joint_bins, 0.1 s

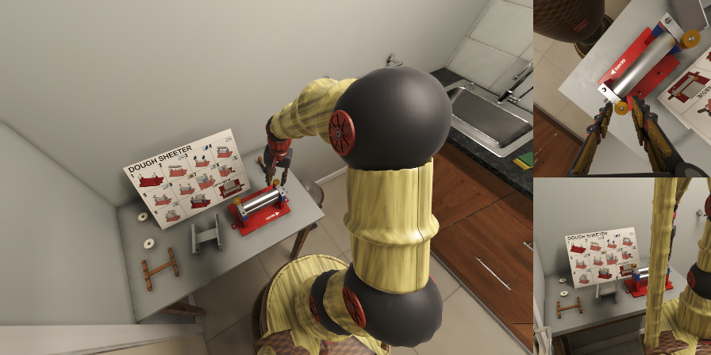R joints 2 -3 32 108 0 43 30, 481 -13 1026, 0 0 -100, 54 84 0, 38. Torso joints 252. Base. Camera 44 169 1733, 54 -18 -82, -31 -95 0

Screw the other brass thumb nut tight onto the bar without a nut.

128 128 128 128 128 128 89 74 128 128 128 128
